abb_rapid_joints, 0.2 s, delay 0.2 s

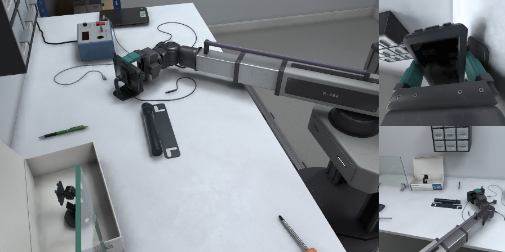R joints 36 121 121 90 -65 0, 731 -283 70, 87 49 0, 0 0 -100, 86. Torso joints 350. Camera 767 732 709, -17 -73 -66, -97 23 0
MoveAbsJ [35.6,120.7,120.7,90.2,-65.1,-0.2], vmax, fine, tool0;
g_MoveTo 86.0;
Set_torso [349.8];

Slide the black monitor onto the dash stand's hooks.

MoveAbsJ [35.6,120.8,120.8,90.0,-65.2,-0.1], vmax, fine, tool0;
g_MoveTo 76.0;
Set_torso [347.4];
